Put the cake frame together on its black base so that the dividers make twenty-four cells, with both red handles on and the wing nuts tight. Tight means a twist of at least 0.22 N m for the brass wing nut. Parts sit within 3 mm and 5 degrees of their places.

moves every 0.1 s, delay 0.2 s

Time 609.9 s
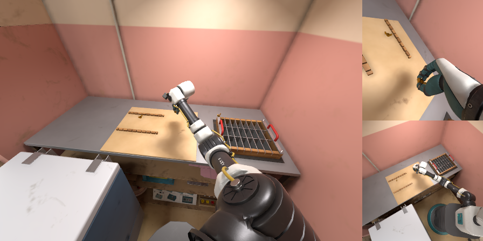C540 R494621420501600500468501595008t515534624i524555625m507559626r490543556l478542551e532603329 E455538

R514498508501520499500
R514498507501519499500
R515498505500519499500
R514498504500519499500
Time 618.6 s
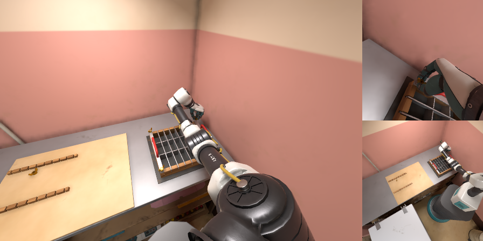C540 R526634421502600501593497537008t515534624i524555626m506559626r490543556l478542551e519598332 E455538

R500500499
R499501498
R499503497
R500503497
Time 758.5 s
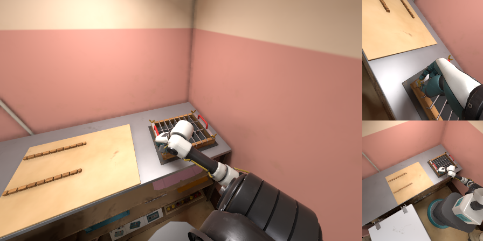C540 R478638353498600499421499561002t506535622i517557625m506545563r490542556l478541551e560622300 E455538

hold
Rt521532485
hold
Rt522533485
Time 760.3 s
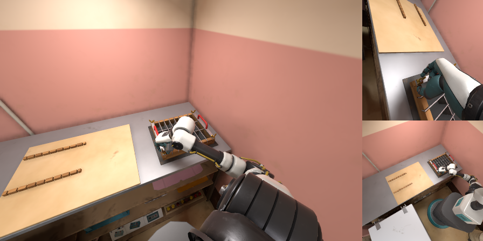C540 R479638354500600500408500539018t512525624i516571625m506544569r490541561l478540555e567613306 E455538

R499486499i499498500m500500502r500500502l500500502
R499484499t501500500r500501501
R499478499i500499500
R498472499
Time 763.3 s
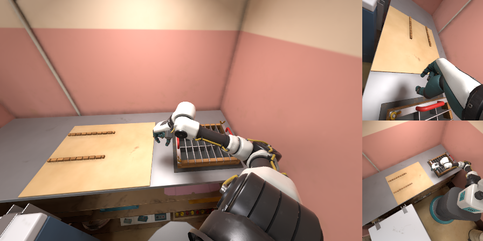C540 R478621353500600500408500539017t515525625i515569626m506544574r490540566l478539560e571598317 E455538

hold
hold
hold
hold
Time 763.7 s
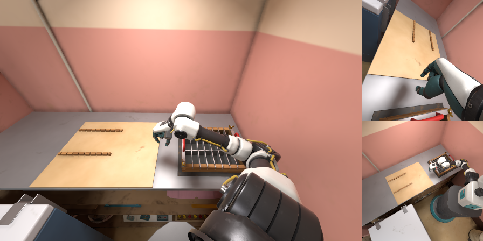C540 R478621353500600500408500539017t515525625i515569626m506544574r490540566l478539560e571599316 E455538

hold
hold
hold
hold
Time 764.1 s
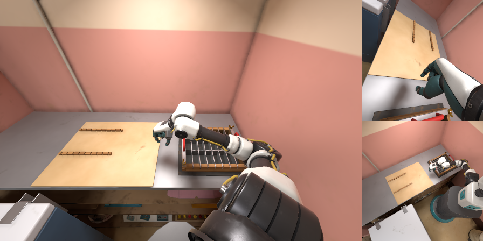C540 R478621354500600500408500539017t515525625i515569626m506544574r490540566l478539560e572598318 E455538

R499499501500499500500
R506499514500495500500
R514499528500492500500
R519498539500489500500
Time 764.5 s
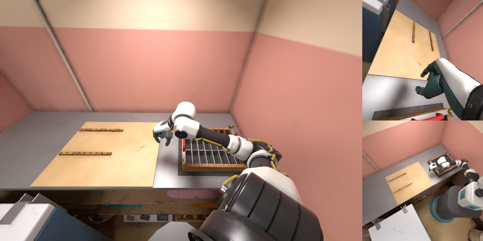C540 R479621354500600500408500539017t515525625i515569626m506544574r490540566l478539560e572597318 E455538

R522498546500488500500
R523497550501486500500
R524497551501485500500
R524498549500485500500
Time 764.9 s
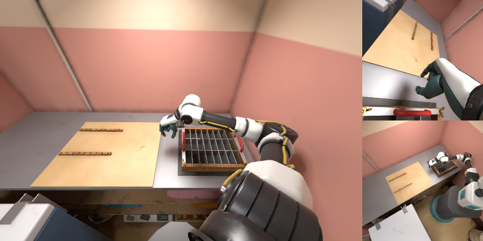C540 R486621368500600499403500525017t515525625i515569626m506544574r490540566l478539560e578579323 E455538

R524499547500485500500
R523500545501486499500
R521502539501488499500
R519505535501489499500
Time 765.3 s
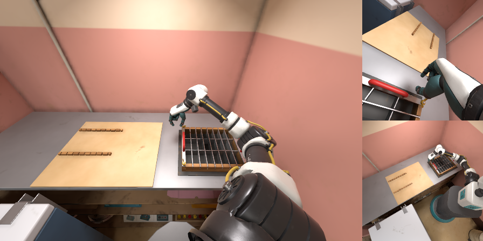C540 R496621389499600499400499505017t515525625i515569626m506544574r490540566l478539560e565589327 E455538

R514513524501492499500
R507524511501495499500
R503523502
R502511499
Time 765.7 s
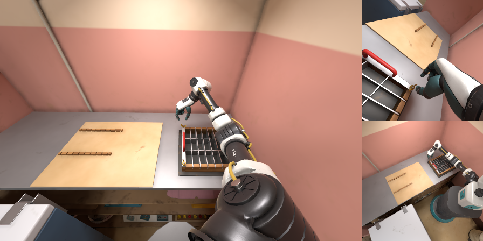C540 R503624404499600500401499490017t515525625i515569626m506544574r490540566l478539560e546590334 E455538

hold
hold
hold
hold
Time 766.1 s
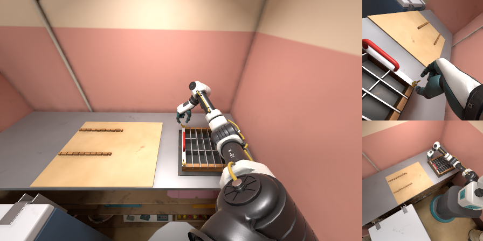C540 R504630405500600500401500488017t515525625i515569626m506544574r490540566l478539560e544592334 E455538

hold
hold
R501497497
hold
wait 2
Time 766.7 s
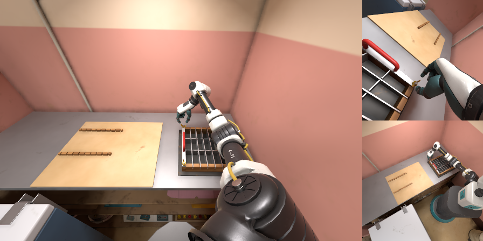C540 R504630405500600500401500488017t515525625i515569626m506544574r490540566l478539560e544592334 E455538

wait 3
R501504497
R501511497499500500500
R501514497
R500512498
R501510498
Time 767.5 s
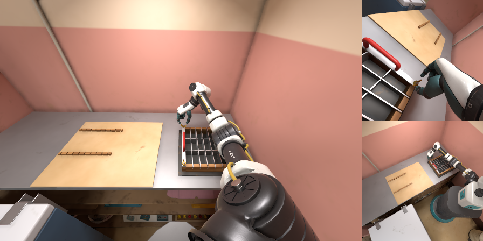C540 R505632405500600500401500488017t515525625i515569626m506544574r490540566l478539560e545593334 E455538

R501508498
R500504498
hold
hold
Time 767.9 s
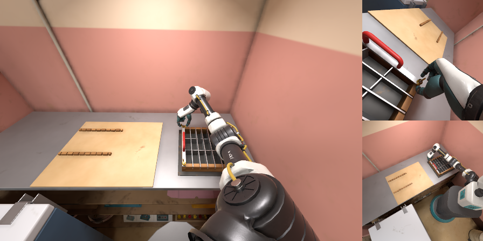C540 R505638405500600499401500488017t515525625i515569626m506544574r490540566l478539560e543594333 E455538

Rt500506500i500495500
hold
Rt500506500i500494500
Rt500503500i500494500
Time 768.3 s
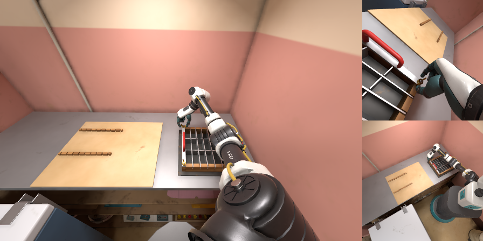C540 R505638405500600499401500488013t515527625i515567626m506544574r490540566l478539560e543594333 E455538

Rt500500499i500494500
Ri500494500
Rt501512497i501490497m500500499r500500499l501500499
Rt502520494i503484493m500500497r500500497l501500497
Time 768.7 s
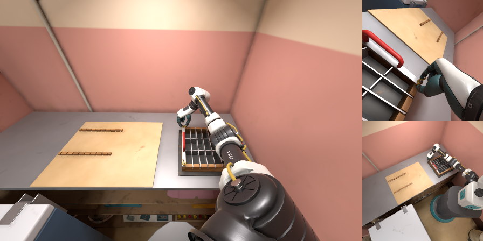C540 R505638405500600499401500488008t514529624i515561626m506544574r490540566l478539560e543594333 E455538

R501498498500502500500t503522493i503481491
R502498498501515499500m500500497r500500497l501500497
R502497498501529499500t504520493i504480492m500500497r500500497
R502497498501536500500t505522492i504479491m500500497l500500498
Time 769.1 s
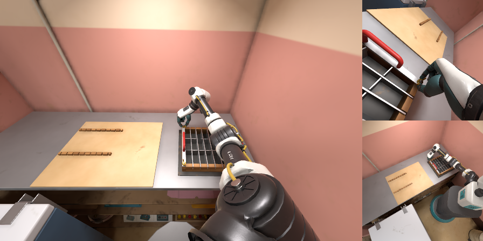C540 R505638405500600499400500491004t514533624i516559625m506544572r490540563l479539557e544594333 E455538

R501497499500537501500t508525491i504475489m500500497r500500497l500500498
R500497499500535500500t510527489i503471486m500500497l500500498
R500497499501533500500t514529487i504469483m500500497r500501497l500501498
R501497499501530500500t517530486i504469483m500500497l500501498
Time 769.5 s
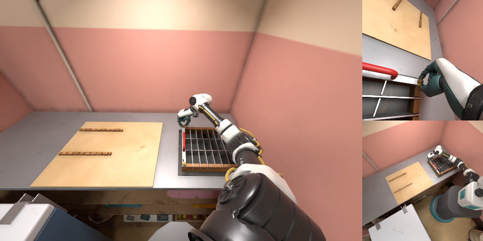C540 R505638404500600499407500538000t507536623i519559625m506544568r490540560l479539554e559597326 E455538

R501497500501527500500t518531486i504468483m500500497
R502497500501523499500t519531486m500501498r500501499l500501499
R502497500501518499500
R502497500501513499500t521531485m500501499r499501499l500501499
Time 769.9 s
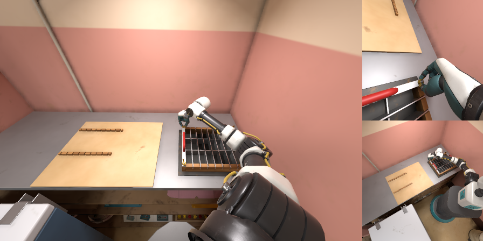C540 R504638404499600499429500570000t505536622i518558625m506544564r490541557l479540552e566598322 E455538

R502497500500509499500
Rt523532485r500501499
hold
Rt524532485
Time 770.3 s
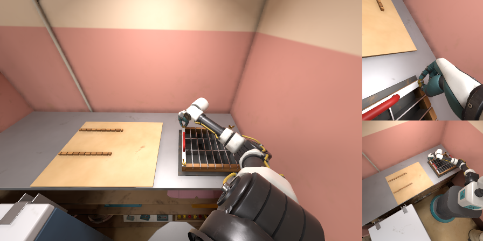C540 R504638404499600499439500580000t505537622i518558625m506545563r490542556l478542551e566600320 E455538

hold
hold
R502497499501486498500
R502497499501470498500
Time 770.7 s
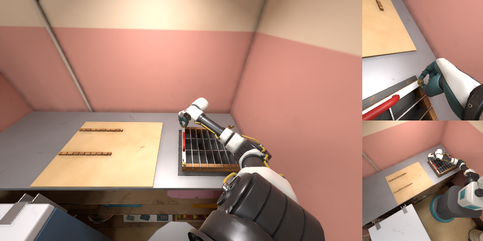C540 R504638404499600499440500580000t505537622i518558625m506545563r490543556l478542551e566600320 E455538

R501497499501470499500t512517494i501482492
R501498499500484500500t496501499i501499500
Rt495499499i501501500
Rt495497499i501502500
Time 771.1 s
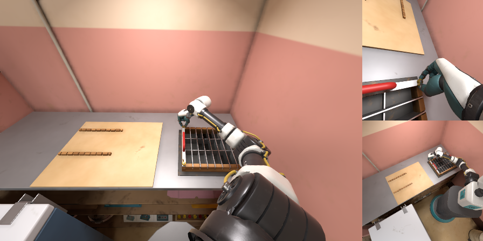C540 R505638404500600500417500556003t510535623i517559626m506545563r490543556l478542551e565597322 E455538

Rt500490500i499507499m500499503r500499502l500499501
Rt505491501i498509499m500499506r500497503l501498503
Rt507494502i497509499r500498506l501498505
Rt506498501i497506499m500500506r500499504l500499503
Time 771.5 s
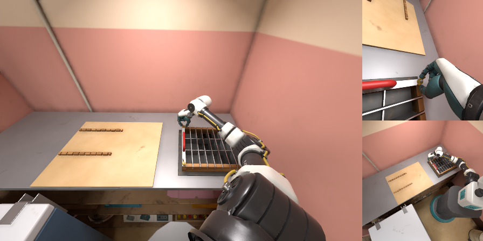C540 R505638405500600499416500555012t506529623i518565625m506545564r490542557l478541552e564597323 E455538

R499495498t504499501i498501500m500500505r500500503l500500502
R499491498i500497500m500499505r500500502l500500502
R500487499i500496501m500500502r500500502
R500485499t501500500m500500502r500500502
